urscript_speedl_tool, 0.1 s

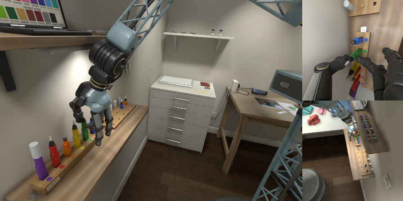R -230 327 498, -41 90 16, 85 44 -30, 16, tips 0 -20 175, 30 95 176, 0 19 177, -30 95 176. Base. Camera 443, 3 41 91, 100 -7 0

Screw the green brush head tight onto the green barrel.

speedl(in_tool([0.000, 0.000, 0.000, 0.03, 0.23, 0.53]), a=5)
rq_move(254)
set_thumb([0.000, 0.000, 0.000])
set_index([0.000, 0.000, 0.000])
set_middle([0.000, 0.000, 0.000])
set_ring([0.000, 0.000, 0.000])
set_base([0.000, 0.000, 0.00])
